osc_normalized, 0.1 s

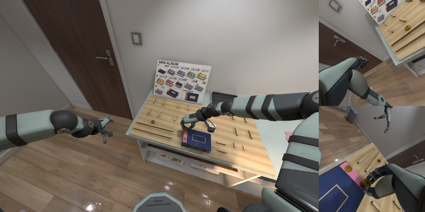R 481 -188 76, -1 0 -100, 34 94 0, 17, tips 12 24 105, 20 54 106, 5 52 105, -8 36 47. L 457 247 117, -1 1 -100, -100 -1 1, 81, tips 13 25 94, 18 -104 95, 4 -105 96, -11 -105 93. Base. Camera 135 -5 616, 71 -4 -71, -6 -100 0

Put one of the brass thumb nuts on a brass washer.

[0.002, 0.000, -0.010, 0.000, 0.000, 0.000, 0.95, 0.000, 0.000, 0.000, 0.000, 0.000, 0.000, 0.000, 0.000, 0.000, 0.000, 0.000, 0.000, 0.000, 0.000, 0.000, 0.000, 0.000, 0.000, -1.00, 0.000, 0.000, 0.000, 0.000, 0.000, 0.000, 0.000, 0.000, 0.000, 0.000, 0.000, 0.000, 0.000, 0.000, 0.000]
